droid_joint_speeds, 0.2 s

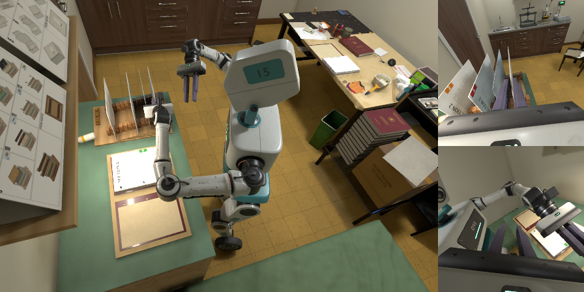R joints 75 67 -38 117 -37 75 -4, 328 -116 385, -8 89 -45, 88 -15 -46, 30. L joints 89 15 -82 95 -106 34 18, 512 -202 266, 32 -84 -43, -93 -36 1, 11. Torso joints 375. Base. Camera 244 692 1151, -6 -59 -80, -99 -5 12

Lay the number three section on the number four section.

[0.00, 0.00, 0.00, 0.00, 0.00, 0.00, 0.00, 0.77, 0.02, -0.16, -0.11, -0.19, 0.00, -0.11, 0.00, 0.91, -0.001, 0.000, 0.000, 0.00]
